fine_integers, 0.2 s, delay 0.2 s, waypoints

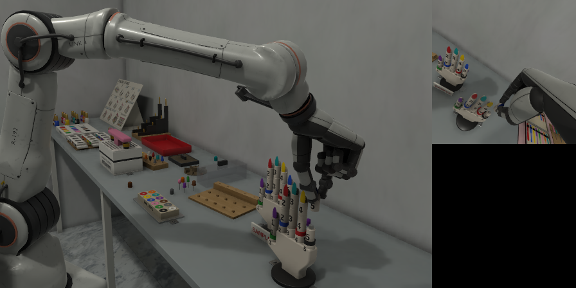R 386 -513 221, 6 -3 -100, 89 -46 7, 0, tips 20 51 176, 23 79 178, 9 64 90, -15 61 79, -31 60 72. Base. Camera -328 -705 508, 82 50 -26, 53 -85 2
38550,-51312,22131,26358,16022,536,0,2035,5127,17593,2290,7919,17755,937,6386,8951,-1460,6128,7920,-3136,5992,7236,0,0,0

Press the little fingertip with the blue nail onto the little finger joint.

38544,-51189,21311,26364,16035,538,65,2301,6898,17007,2654,6244,17154,930,6380,8929,-1455,6100,7897,-3073,5984,7245,-10,30,0
